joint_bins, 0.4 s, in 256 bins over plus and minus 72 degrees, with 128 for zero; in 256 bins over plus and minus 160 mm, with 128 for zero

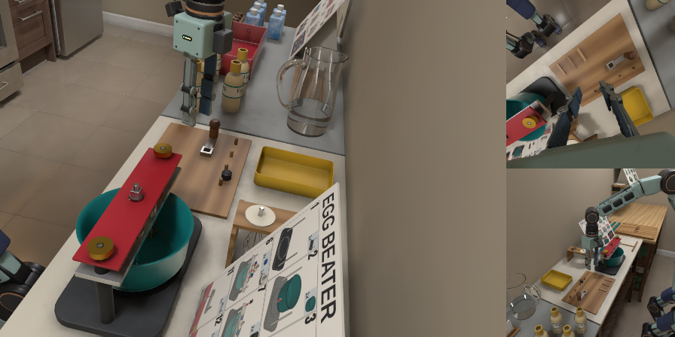R joints -26 32 0 86 0 61 46, 520 244 984, 1 0 -100, 33 94 0, 44. Torso joints 342. Base. Camera 672 -449 1380, -3 81 -59, 98 15 15

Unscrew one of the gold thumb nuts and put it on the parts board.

123 120 112 134 137 130 185 81 128 128 128 128
